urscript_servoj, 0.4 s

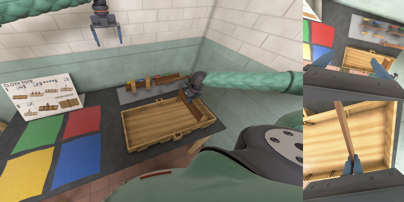R joints 68 87 -87 132 77 -77 45, 500 -461 150, 0 0 -100, 1 -100 0, 5. L joints 107 23 -90 89 -75 96 -113, 796 -27 508, 0 0 -100, 0 -100 0, 110. Torso joints 776. Base. Head -20 48. Camera 137 -32 713, 62 -23 -75, -34 -94 0
servoj([1.1928, 1.5254, -1.5165, 2.3004, 1.3354, -1.3386, 0.7933]) # right
rq_move(243) # right
servoj([1.8662, 0.4029, -1.5711, 1.5611, -1.3041, 1.6838, -1.9675]) # left
rq_move(0) # left
set_torso([0.776])
set_base([0.000, 0.000, 0.0000])
set_head([-0.3503, 0.8371])

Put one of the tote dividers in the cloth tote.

servoj([1.1588, 1.5121, -1.5332, 2.2868, 1.2993, -1.3031, 0.8282]) # right
rq_move(255) # right
